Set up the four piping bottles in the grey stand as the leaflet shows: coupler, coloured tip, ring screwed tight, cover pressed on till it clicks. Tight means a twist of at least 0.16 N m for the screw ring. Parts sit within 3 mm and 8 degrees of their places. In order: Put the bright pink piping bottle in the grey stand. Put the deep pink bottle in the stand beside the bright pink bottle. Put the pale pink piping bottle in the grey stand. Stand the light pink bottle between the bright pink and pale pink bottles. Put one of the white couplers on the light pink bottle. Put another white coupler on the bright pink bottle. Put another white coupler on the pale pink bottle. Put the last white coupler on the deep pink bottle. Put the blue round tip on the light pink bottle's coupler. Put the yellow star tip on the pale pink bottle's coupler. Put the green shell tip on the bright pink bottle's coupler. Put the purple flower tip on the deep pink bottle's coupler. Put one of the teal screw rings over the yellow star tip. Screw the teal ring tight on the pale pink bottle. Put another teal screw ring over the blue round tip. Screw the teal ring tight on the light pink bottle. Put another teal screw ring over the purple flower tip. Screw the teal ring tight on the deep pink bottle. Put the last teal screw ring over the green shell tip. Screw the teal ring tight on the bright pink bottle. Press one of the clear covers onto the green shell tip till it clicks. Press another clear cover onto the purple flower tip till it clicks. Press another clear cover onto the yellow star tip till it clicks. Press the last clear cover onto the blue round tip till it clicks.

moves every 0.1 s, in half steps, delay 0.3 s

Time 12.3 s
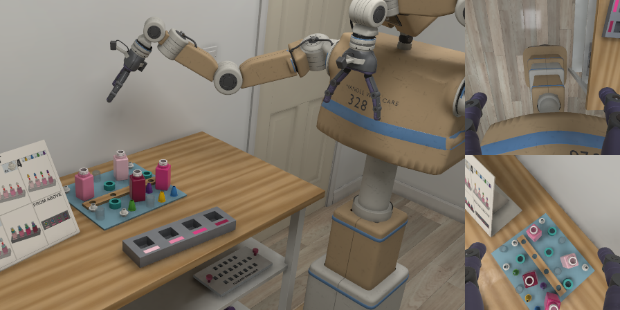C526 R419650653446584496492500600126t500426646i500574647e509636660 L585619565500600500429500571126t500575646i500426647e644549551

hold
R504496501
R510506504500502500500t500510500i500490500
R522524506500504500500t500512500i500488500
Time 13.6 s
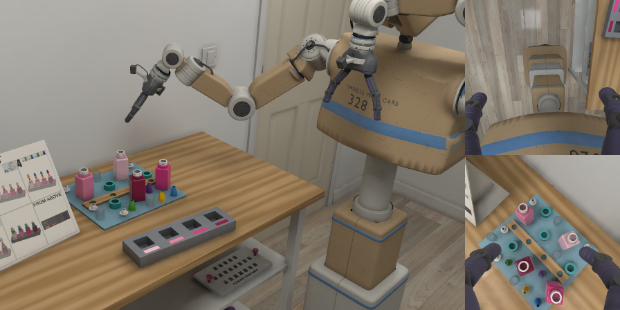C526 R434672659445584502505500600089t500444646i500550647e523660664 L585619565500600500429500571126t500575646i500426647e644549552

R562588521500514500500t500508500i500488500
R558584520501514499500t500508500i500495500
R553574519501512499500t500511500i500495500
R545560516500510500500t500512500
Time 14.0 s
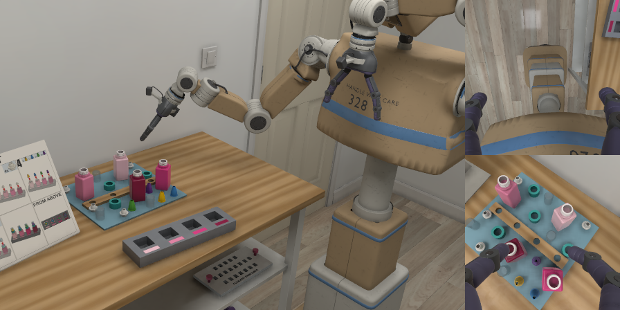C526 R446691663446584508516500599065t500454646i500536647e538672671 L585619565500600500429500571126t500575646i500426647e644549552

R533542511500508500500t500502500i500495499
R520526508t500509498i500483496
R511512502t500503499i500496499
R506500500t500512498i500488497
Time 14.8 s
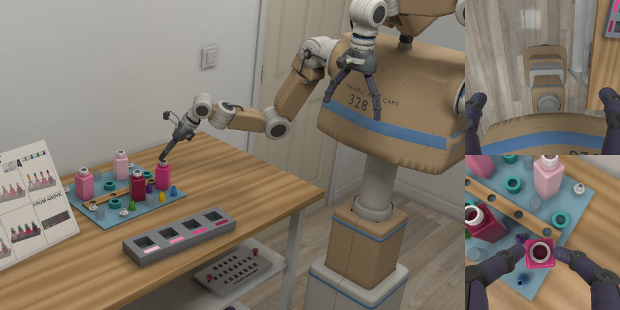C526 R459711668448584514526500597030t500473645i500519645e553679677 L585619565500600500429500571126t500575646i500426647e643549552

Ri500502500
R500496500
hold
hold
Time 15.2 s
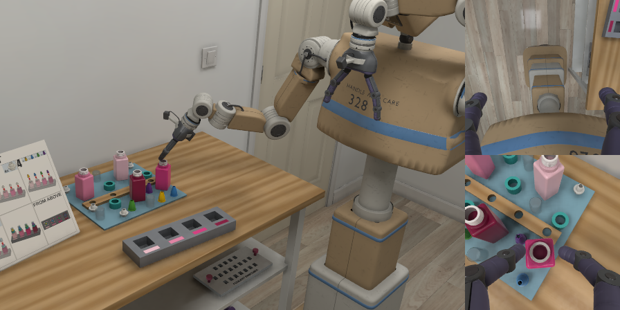C526 R459711668448584514526500597038t500472646i500526647e553679677 L585619565500600500429500571126t500575646i500426647e644549552

hold
R504512498
R504528496499502501500e507502498
R504532496e508502500
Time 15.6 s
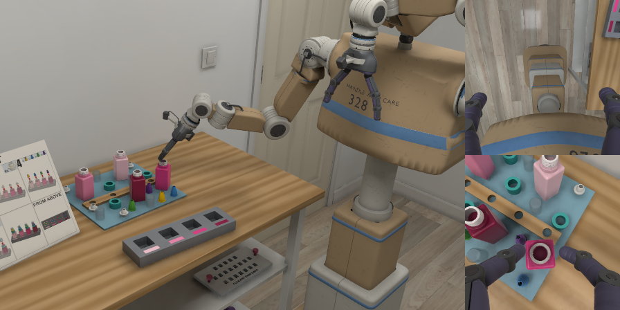C526 R459711668448584514526500597038t500472646i500527647e552679677 L585619565500600500429500571126t500575646i500426647e644549552

R503524497
R504514498
hold
hold
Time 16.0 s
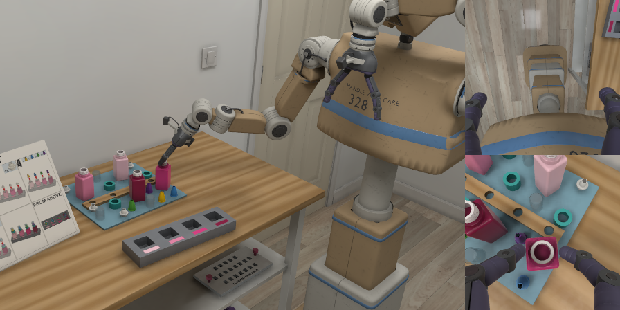C526 R458716668447584514527500596039t500472646i500527647e554679677 L585619565500600500429500571126t500575646i500426647e643549552

hold
Rt500505500i500495500
R501494501
Rt500505500i500495500
Rt500505500i500495500
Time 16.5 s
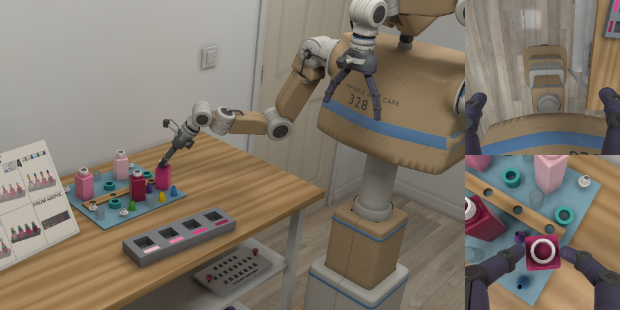C526 R459718667447584514527500596038t500472646i500527647e554680677 L585619565500600500429500571126t500575646i500426647e643549552

Rt500505500i500495500
Rt500505500i500495500
Rt500503499i500496499
Rt500506497i500490496
Rt500510496i500484494
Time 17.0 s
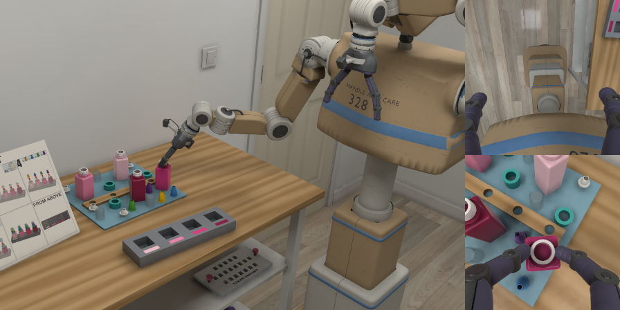C526 R458717668447584514527500596026t500479646i500521647e554680677 L585619565500600500429500571126t500575646i500426647e643549552

Rt500511496i500484494
R503494500t500511496i500484494
R503490500t500511496
R503476500
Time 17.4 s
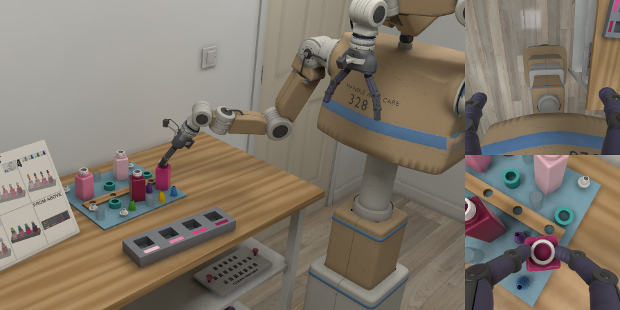C526 R458717668447584514527500596023t500480646i500520646e554680677 L585619565500600500429500571126t500575646i500426647e643549552

R503456500
R507442493500498500500
R512436481500494500500
R522448458500484500500
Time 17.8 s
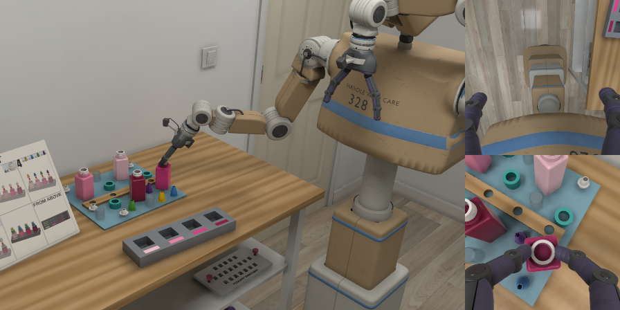C526 R458716668447584514527500596023t500480646i500520646e554680677 L585619565500600500429500571126t500575646i500426647e644549552

R535472429500474500500
R545494409500466500500
R551500400500464500500
R549500399500462500500
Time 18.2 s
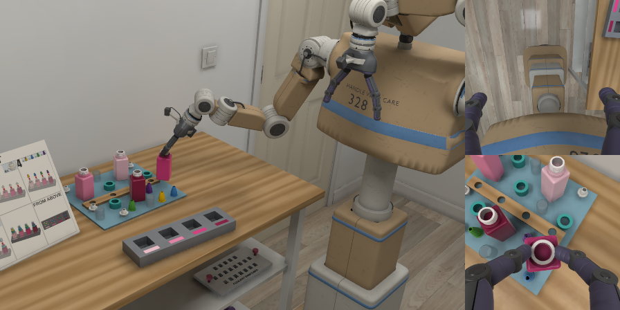C526 R460705664446584512522501598023t500480646i500520646e552679678 L585619565500600500429500571126t500575646i500426647e644549551

R548502400500462500500
R548502400499462499500
R548500400499464499500
R549500396497464500500
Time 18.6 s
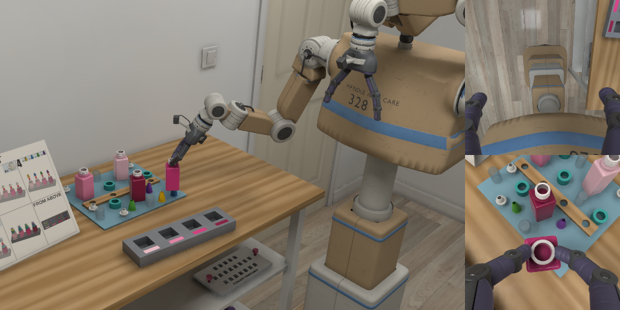C526 R469705644445584499498500600023t500480646i500520646e557681674 L585619565500600500429500571126t500575646i500426647e644549552

R549502399499464501500
R547500404500464500500
R543500415500468500500
R535498432499474499500
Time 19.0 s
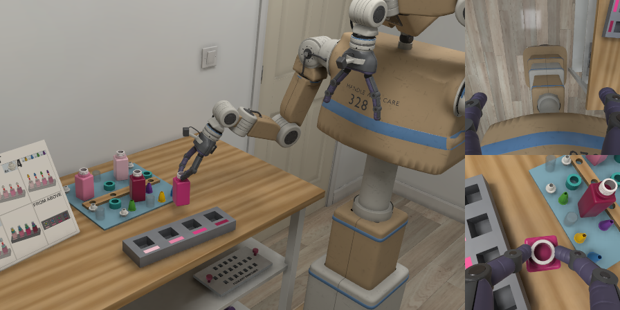C526 R478706623448584485472500596023t500481646i500520646e560683668 L585619565500600500429500571126t500575646i500426647e643549552

R526498451499480499500
R517498470499488499500
hold
R506496497499498501500
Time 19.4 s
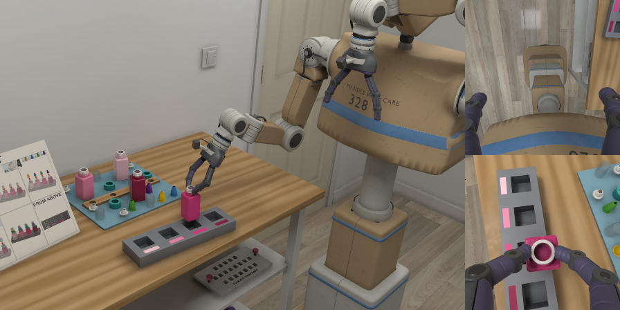C526 R486707605452584474451500587023t500481646i500520646e562683661 L585619565500600500429500571126t500575646i500426647e643549552

hold
hold
R501496499500502500500
R498500496500504500500
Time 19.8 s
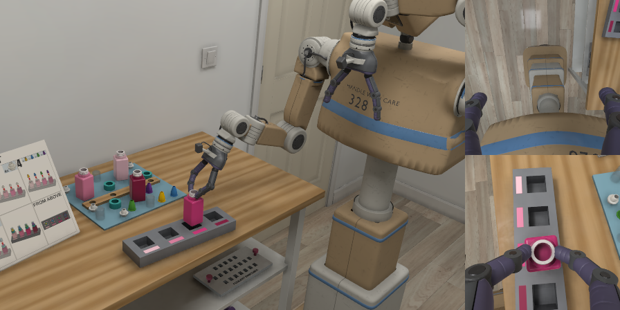C526 R488707601454584470447501585023t500481646i500520646e564683659 L585619565500600500429500571126t500575646i500426647e643549552

R497502494499506499500
R500502497
R503502500500502500500
R504504501
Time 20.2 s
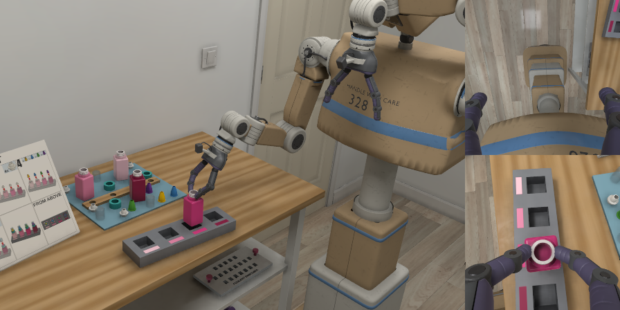C526 R488708600454584471447501585023t500481646i500520646e563683659 L585619565500600500429500571126t500575646i500426647e643549552

R503506500
R503508500
R503508500
R504508501
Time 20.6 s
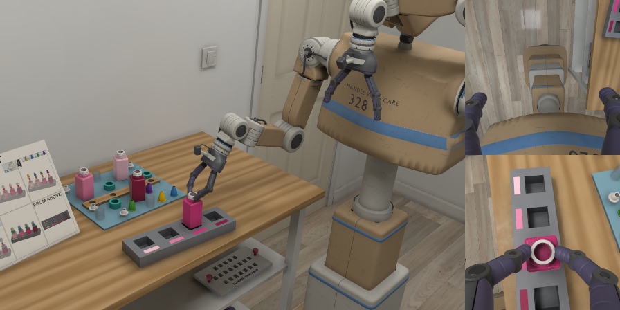C526 R487709600454584472449501586023t500481646i500520646e562683660 L585619565500600500429500571126t500575646i500426647e643549552

R504508501
R503506500
R503506500
R503506500
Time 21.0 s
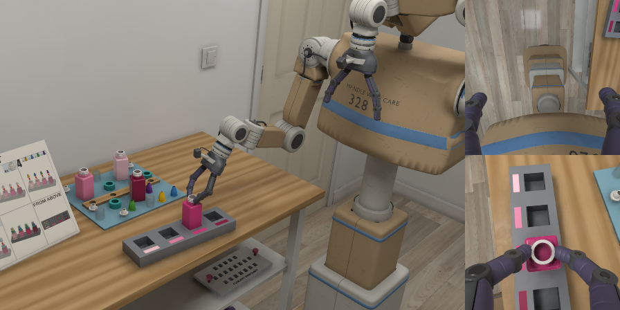C526 R487712600454584472449501586023t500480646i500520646e563683660 L585619565500600500429500571126t500575646i500426647e643549552

R504508501
R504508501
R503508500
R503506500e496500504
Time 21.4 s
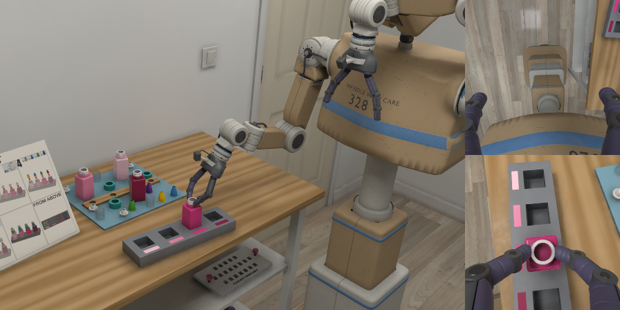C526 R487714600454584472449501586023t500480646i500520646e563683660 L585619565500600500429500571126t500575646i500426647e643549552

R503506500
hold
hold
hold
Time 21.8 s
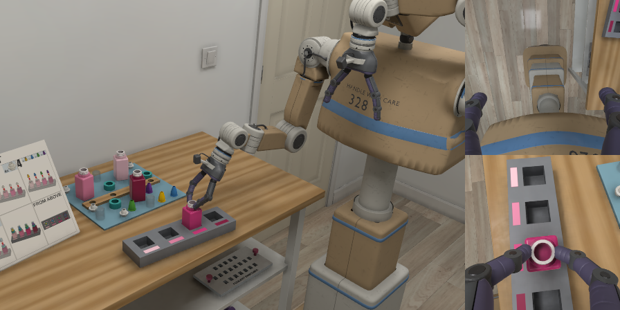C526 R487716600454584472449501586023t500480646i500520646e564684661 L585619565500600500429500571126t500575646i500426647e643549552

Rt500505499i500492498
Rt500499500i500501500
R503494500t500498500i500502500
R503490500t500496500i500504500
R500474503t500494500i500506500
R496458507t500494500
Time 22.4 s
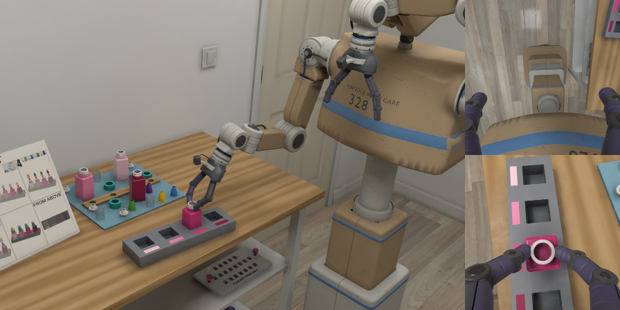C526 R487717600454584472449501586025t500479646i500521647e564684661 L585619565500600500429500571126t500575646i500426647e643549552

R478460524500504500500
R457472544500508500500
R438486562500512500500
R428496570501514501500
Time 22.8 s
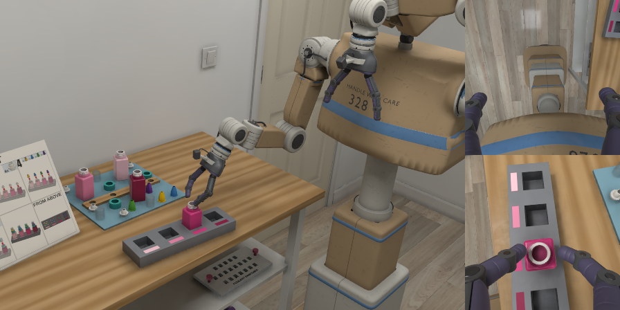C526 R486712601453584472449501586037t500473646i500526647e563683660 L585619565500600500429500571126t500575646i500426647e643549552

R424500574501514501500
R421498577501514501500
R421498577501514501500
R421498577501514501500
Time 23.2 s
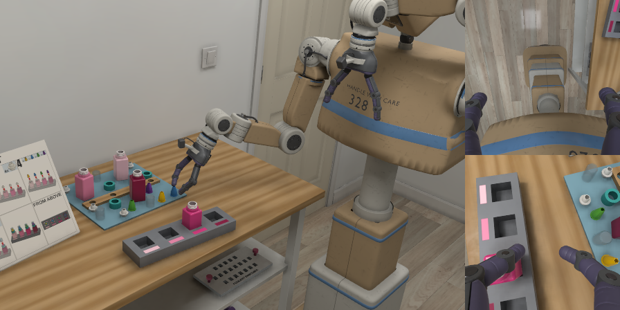C526 R473710614452584475456501590039t500472646i500527647e562682654 L585619565500600500429500571126t500575646i500426647e643549552

R424498577501514501500
R424496577501514501500
R431496570501514501500
R439496561501512501500
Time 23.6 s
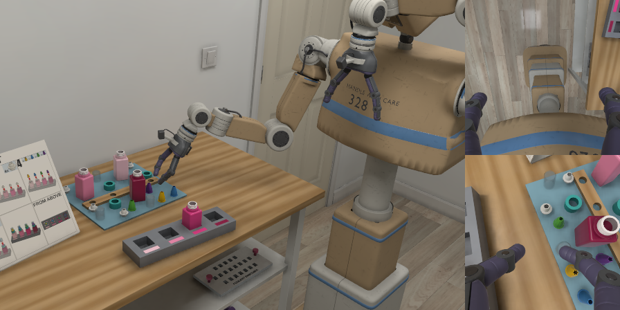C526 R456711629450584480465501594039t500472646i500527647e553679652 L585619565500600500429500571126t500575646i500426647e643549552

R458496546501508501500e460480523
R473496532501506501500
R488496516
hold
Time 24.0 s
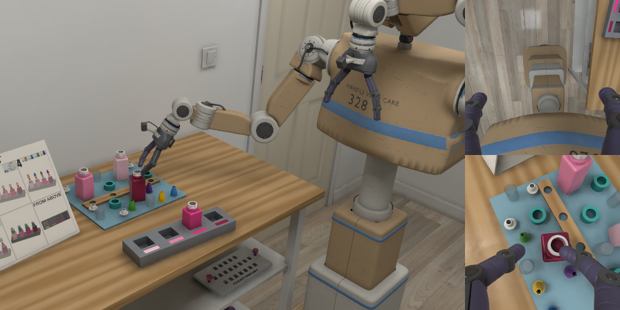C526 R442711643448584485473501596039t500472646i500527647e541674654 L585619565500600500429500571126t500575646i500426647e644549552

hold
R504510501
R504526501
R503530503500500503500
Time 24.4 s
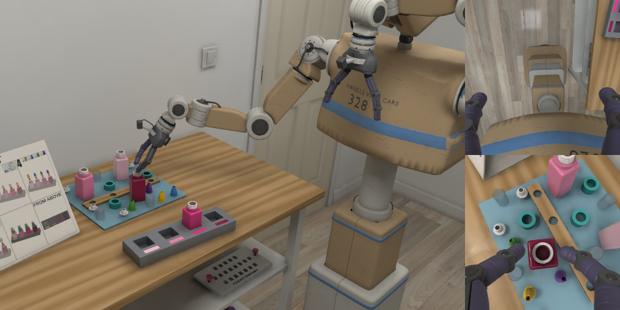C526 R439711646448584486475500597039t500472646i500527647e538672657 L585619565500600500429500571126t500575646i500426647e644549552

R503522500
R503510500
hold
hold
